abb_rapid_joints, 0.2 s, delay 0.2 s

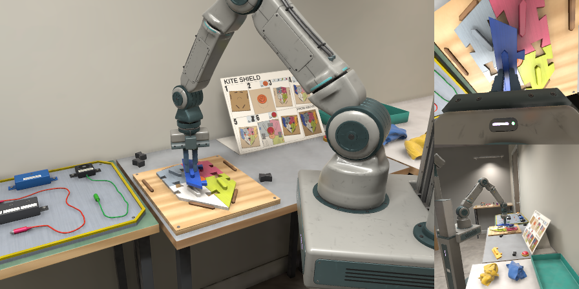R joints 23 38 -7 110 7 32 38, 481 -228 76, 0 0 -100, -95 -31 0, 12. Torso joints 597. Base. Camera 238 807 569, 14 -92 -37, -99 -15 -1
MoveAbsJ [23.0,37.8,-6.7,110.4,7.1,32.3,37.8], vmax, fine, tool0;
g_MoveTo 11.9;
Set_torso [597.4];
Set_base [0.0,0.0,0.0];

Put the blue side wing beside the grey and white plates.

MoveAbsJ [19.9,45.8,-2.6,94.6,2.6,39.2,29.9], vmax, fine, tool0;
g_MoveTo 0.0;
Set_base [-0.3,0.0,0.0];
